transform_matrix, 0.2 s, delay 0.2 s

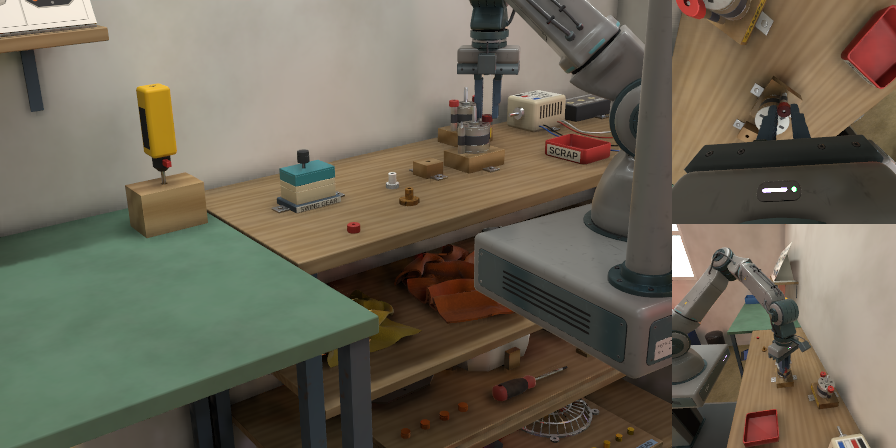R 511 -80 899, 0 1 -100, -70 -72 0, 18. Camera -677 889 1252, 83 -44 -35, -48 -87 -4
matrix: 0.717 -0.697 -0.004 0.511 -0.697 -0.717 0.009 -0.080 -0.009 -0.003 -1.000 0.899; gripper: 0.018

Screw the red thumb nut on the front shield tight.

matrix: 0.642 -0.767 -0.004 0.511 -0.767 -0.642 0.004 -0.080 -0.006 0.001 -1.000 0.898; gripper: 0.000
